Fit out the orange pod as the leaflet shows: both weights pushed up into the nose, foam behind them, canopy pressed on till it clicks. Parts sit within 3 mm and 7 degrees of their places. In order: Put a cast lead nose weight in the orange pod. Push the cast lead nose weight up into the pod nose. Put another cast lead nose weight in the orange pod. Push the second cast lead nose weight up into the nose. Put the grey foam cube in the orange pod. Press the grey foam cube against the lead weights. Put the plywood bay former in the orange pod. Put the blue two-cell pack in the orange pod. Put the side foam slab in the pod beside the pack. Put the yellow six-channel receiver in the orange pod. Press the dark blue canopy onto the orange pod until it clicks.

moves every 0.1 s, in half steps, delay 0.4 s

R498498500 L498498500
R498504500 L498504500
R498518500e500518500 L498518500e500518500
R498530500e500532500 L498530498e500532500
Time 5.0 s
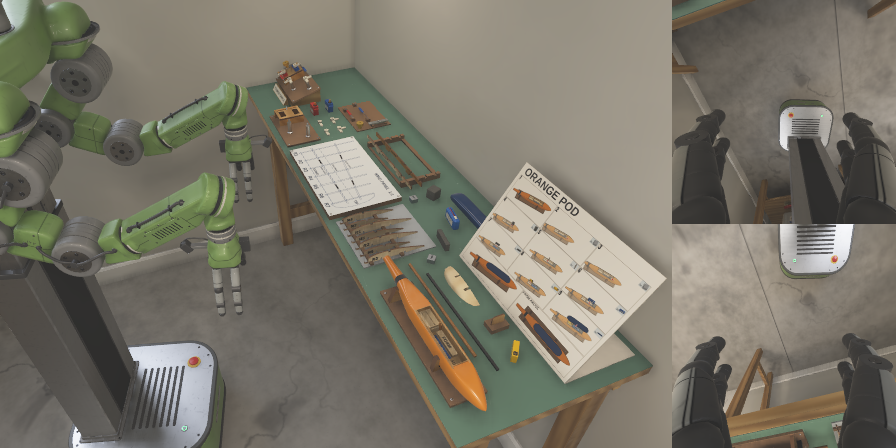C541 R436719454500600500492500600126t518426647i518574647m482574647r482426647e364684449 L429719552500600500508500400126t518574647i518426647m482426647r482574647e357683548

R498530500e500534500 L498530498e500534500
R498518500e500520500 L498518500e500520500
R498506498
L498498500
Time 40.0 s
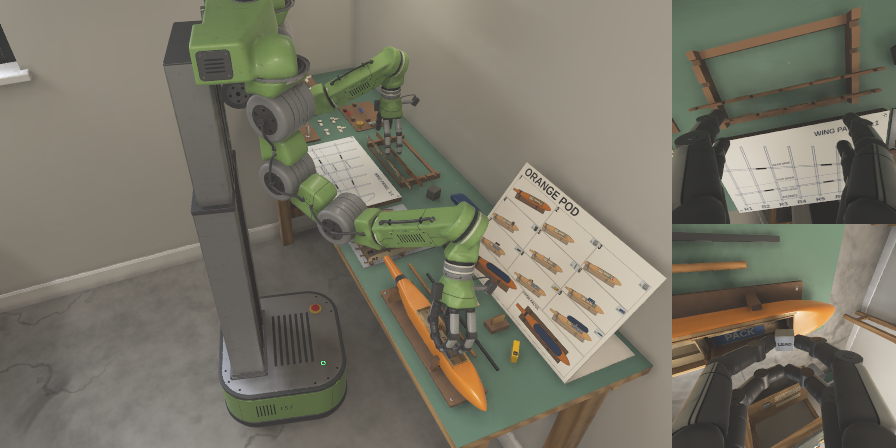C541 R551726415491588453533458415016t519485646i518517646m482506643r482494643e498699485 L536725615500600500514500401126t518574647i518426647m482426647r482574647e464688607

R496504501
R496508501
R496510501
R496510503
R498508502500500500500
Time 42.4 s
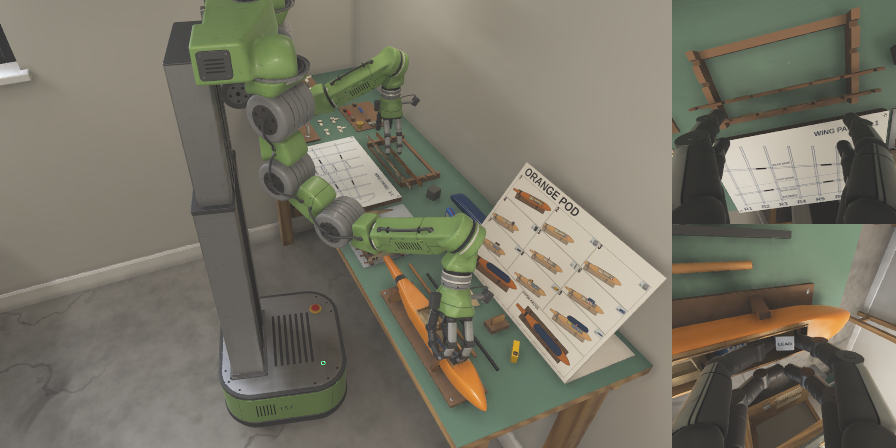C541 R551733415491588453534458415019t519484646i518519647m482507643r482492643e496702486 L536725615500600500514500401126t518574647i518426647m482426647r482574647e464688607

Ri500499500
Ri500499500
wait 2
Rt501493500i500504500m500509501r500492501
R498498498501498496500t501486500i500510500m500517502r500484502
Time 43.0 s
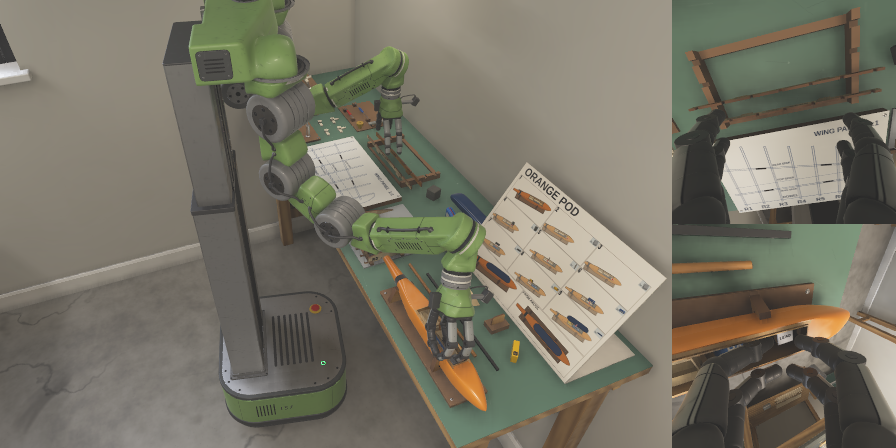C541 R551733415491588453534458415022t518481646i518519646m482510643r482490643e496702486 L536725615500600500514500401126t518574647i518426647m482426647r482574647e464688607

R500496498503498493500t500480500i500513500m500520503r500481503
R500496498503496491500t500481500i500514500m500515502r500485502
R500498498503496491500t500485500i500515501r500491501
R499500496503496493500t501490501i500510501m500504500
R500498498503498493500i500502500
R500498498503498493500i500498500
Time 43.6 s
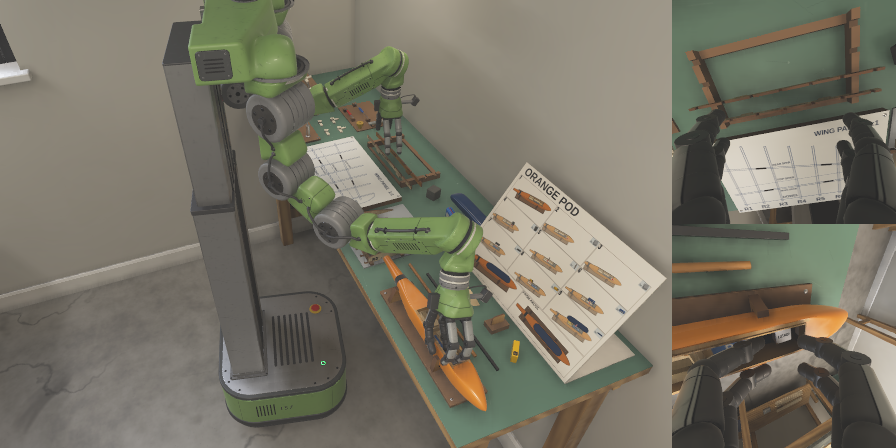C541 R551732415494589454533458415039t518469645i518524645m482527646r482474646e496702486 L536725615500600500514500401126t518574647i518426647m482426647r482574647e464688607

R500498498501498492500t500496501i500497500
R500498498501496492500t500498501
R500496498501496492500t501500501
R500496498503498491500t501502501
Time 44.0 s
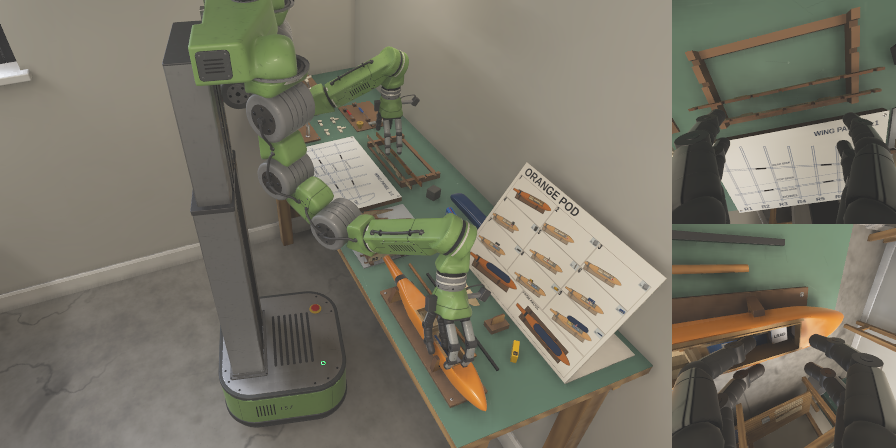C541 R551731414499590456533459415058t518461646i518536646m482532646r482468646e494703485 L536725615500600500514500401126t518574647i518426647m482426647r482574647e464688607

R499496496503498493500t501504501
R501496494501498494500t501505500
R502496490t501506500
R504496489t501506499
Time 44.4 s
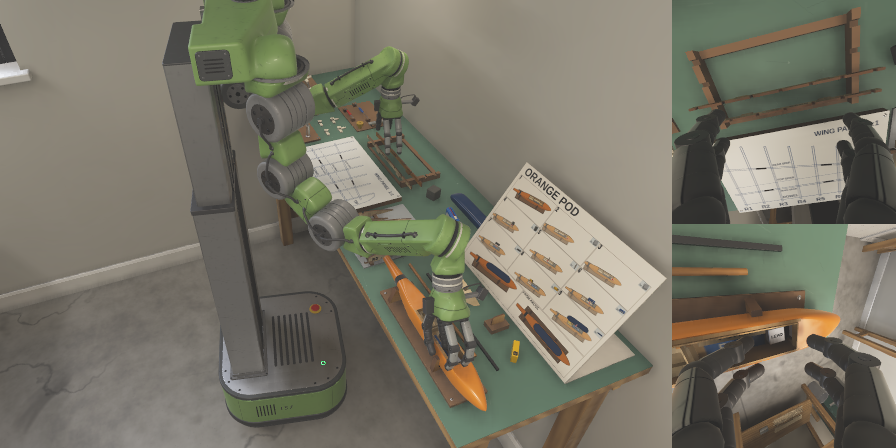C541 R551731413505590457534458416058t518459647i518533646m482533646r482468646e493703485 L536725615500600500514500401126t518574647i518426647m482426647r482574647e464688607

R505498491t500505499
R505498491t500505499
R505496491
R505498491
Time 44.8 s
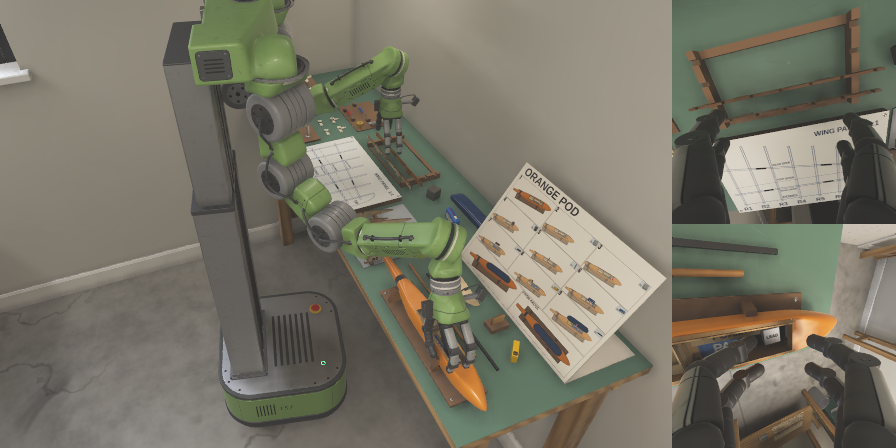C541 R551731411508590458533458416054t519463647i518533646m482533646r482468646e492704484 L536725615500600500514500401126t518574647i518426647m482426647r482574647e464688607

R503498491t500499500
R500500490
R500502490t500498500
R501504492
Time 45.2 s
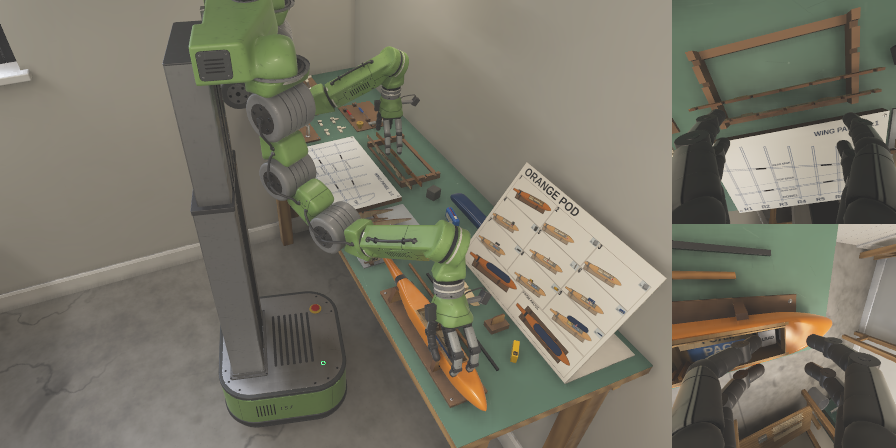C541 R553731409508590458533458416049t519468646i518533646m482533646r482468646e494703483 L536725615500600500514500401126t518574647i518426647m482426647r482574647e464688607

R501504492
R501504492
R502504490
R502502490
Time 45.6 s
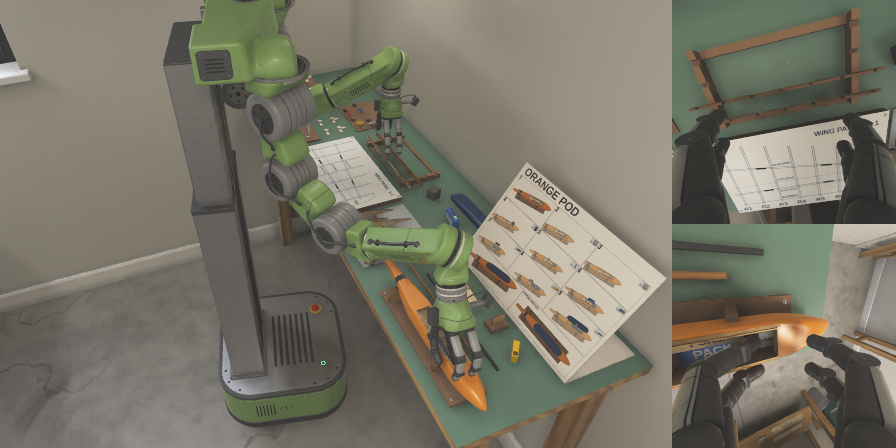C541 R554731407509590458533458416051t519466646i518533646m482533646r482468646e495703481 L536725615500600500514500401126t518574647i518426647m482426647r482574647e464688607

R502500490
R500498490
R501498492
Rt499501500
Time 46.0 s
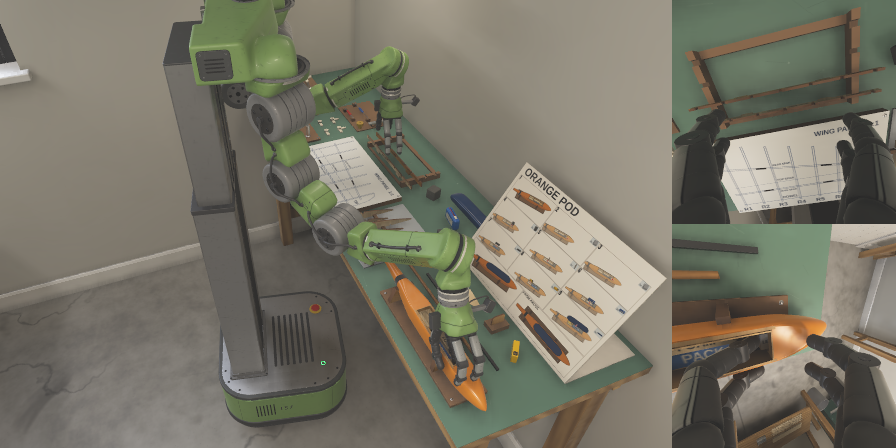C541 R554733405508590458533458416051t519466646i518533646m482533646r482468646e495702480 L536725615500600500514500401126t518574647i518426647m482426647r482574647e464688607

Rt499501501
hold
hold
R492484515i500499500m500499500r500501500
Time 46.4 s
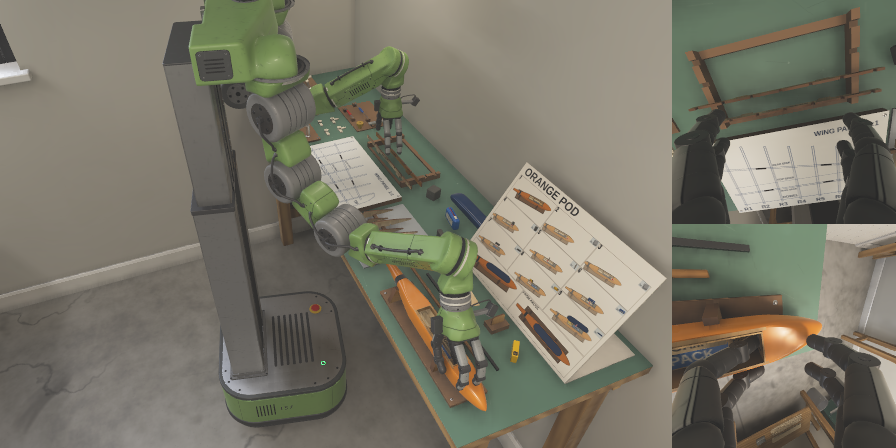C541 R555733403508590458533458416051t519466646i518533646m482533646r482468646e496702479 L536725615500600500514500401126t518574647i518426647m482426647r482574647e464688607

R488468530t501506498i500494499m500494499r500506499
R490448544502496502500t501509498i500488498m500488498r500512498
R498440555505492505500t501512497i500484497m500484497r500516497
R516452581510480511500t500498501i500503501m500503501r500496501
